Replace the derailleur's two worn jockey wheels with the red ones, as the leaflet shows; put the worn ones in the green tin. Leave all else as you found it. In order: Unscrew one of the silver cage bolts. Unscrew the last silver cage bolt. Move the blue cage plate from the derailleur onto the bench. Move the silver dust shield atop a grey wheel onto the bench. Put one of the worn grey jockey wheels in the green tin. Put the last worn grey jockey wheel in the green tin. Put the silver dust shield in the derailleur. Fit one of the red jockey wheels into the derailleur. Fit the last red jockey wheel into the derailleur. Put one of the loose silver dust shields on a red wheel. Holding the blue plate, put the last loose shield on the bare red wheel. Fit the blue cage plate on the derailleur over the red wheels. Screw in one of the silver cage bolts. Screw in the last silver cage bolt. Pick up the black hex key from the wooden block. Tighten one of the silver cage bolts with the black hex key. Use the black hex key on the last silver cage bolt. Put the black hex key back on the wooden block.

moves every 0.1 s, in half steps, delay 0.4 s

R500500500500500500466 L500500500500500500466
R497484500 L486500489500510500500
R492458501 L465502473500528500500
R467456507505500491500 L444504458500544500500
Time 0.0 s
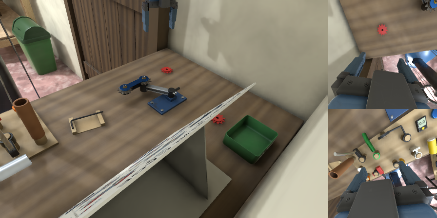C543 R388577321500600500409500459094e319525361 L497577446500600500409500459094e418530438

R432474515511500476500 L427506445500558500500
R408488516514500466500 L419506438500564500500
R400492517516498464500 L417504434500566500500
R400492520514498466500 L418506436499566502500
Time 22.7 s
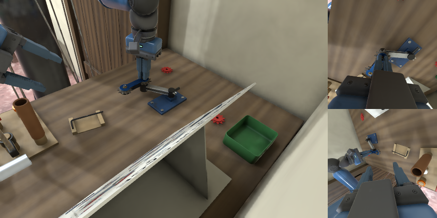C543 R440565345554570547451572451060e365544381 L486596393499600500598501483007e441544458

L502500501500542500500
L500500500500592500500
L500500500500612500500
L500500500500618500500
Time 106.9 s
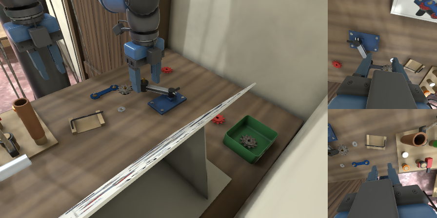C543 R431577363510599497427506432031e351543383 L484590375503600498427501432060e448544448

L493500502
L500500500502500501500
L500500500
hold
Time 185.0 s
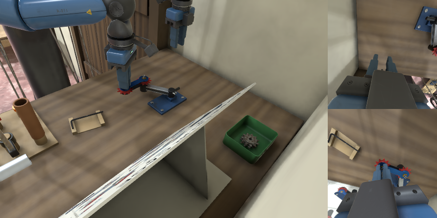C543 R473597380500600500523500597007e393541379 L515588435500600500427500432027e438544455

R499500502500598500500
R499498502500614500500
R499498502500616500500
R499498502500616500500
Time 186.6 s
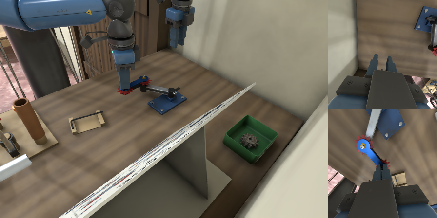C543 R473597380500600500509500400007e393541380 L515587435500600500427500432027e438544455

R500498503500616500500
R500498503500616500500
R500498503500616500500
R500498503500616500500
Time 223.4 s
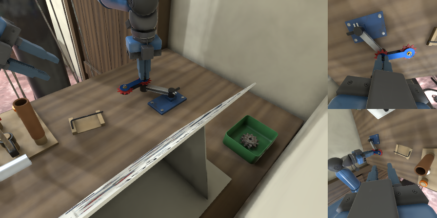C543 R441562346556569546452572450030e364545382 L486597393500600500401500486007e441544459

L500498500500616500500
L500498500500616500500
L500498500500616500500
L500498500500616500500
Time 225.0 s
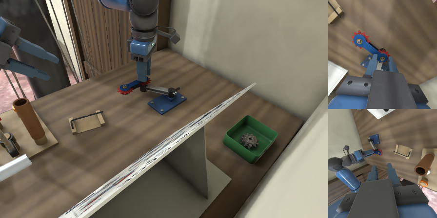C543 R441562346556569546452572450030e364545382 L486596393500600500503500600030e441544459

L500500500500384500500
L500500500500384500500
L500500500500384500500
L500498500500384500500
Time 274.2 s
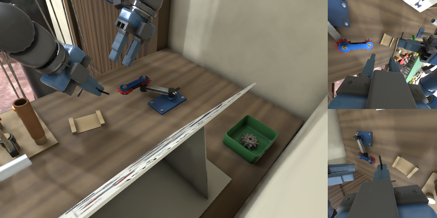C543 R458587358536587534472545415003e369545378 L475578386463584462437447444055e437544460

R473538505464434520500 L583522604527500475500
R479536504474446520500 L583520604529500477500
R488536503484466513500 L582518603527500478500
R493534502493484505500 L570514586523500480500
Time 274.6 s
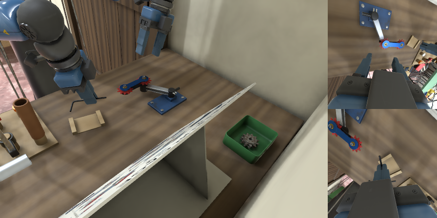C543 R452597359512599512518510402003e369545378 L493583409480595477429470436061e435544458

R496534499 L550510562517500485500
R498526499500500500500 L529506538510500490500
R500510500 L513502516507500495500
hold
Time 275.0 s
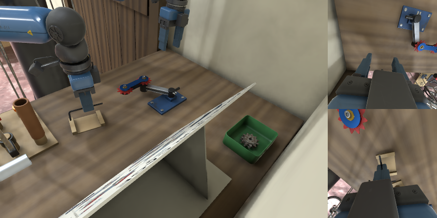C543 R449605360500600500545500411003e371544378 L511587430495600495427493432061e438544455

L500500500
hold
R500502500
R500508500
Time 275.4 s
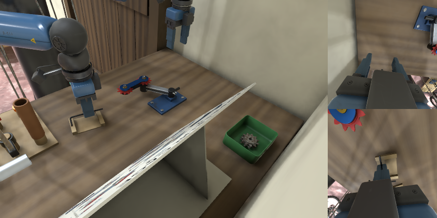C543 R449609360500600500545500411003e371544378 L514587435499600500427500432061e439544454

R502512501
R502512501
R500510500
hold
hold
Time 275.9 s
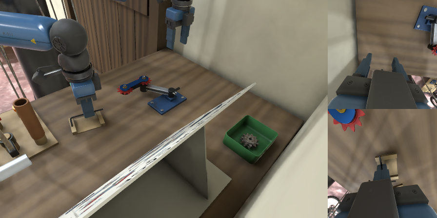C543 R449610360500600500545500411003e371544378 L514587435500600500427500432061e439544455

hold
R499500502500500500519
hold
hold
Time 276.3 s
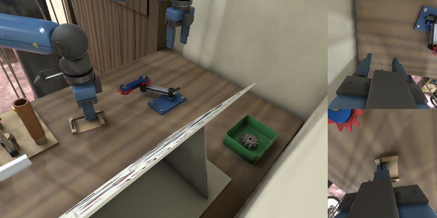C543 R449612360500600500545500411003e371544378 L514587435500600500427500432061e439544455

hold
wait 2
R500488500
R500468500
R500450500
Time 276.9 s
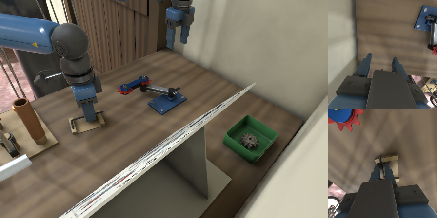C543 R449612360500600500545500411022e371544378 L514587435500600500427500432061e439544455

R500440500
R500434500
R500430500
R500440500499500502538
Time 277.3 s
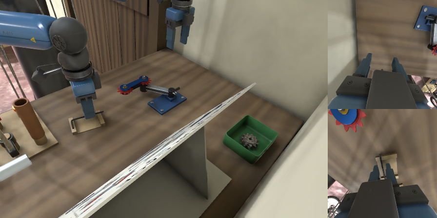C543 R449605360500600500545500411022e371544378 L514587435500600500427500432061e439544455

R503456500
R502474501
R500490500
hold
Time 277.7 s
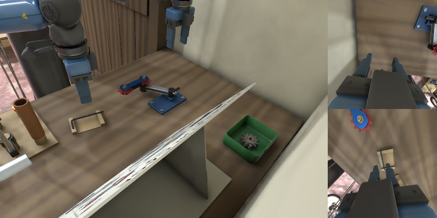C543 R449591360500600500545500411022e372544378 L514587435500600500427500432061e439544455

hold
hold
hold
hold
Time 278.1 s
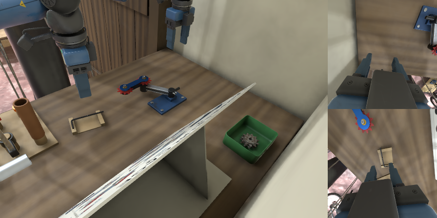C543 R449587360500600500545500411052e373544378 L514587435500600500427500432061e439544455

hold
hold
hold
hold
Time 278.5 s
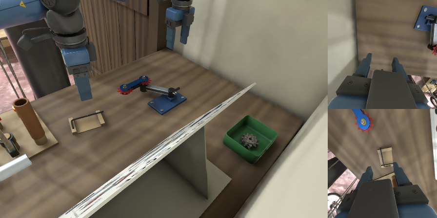C543 R449587360500600500545500411060e373544378 L514587435500600500427500432061e439544455

hold
hold
hold
hold
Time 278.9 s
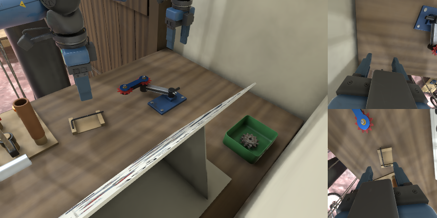C543 R449587360500600500545500411060e373544378 L514587435500600500427500432061e439544455

done
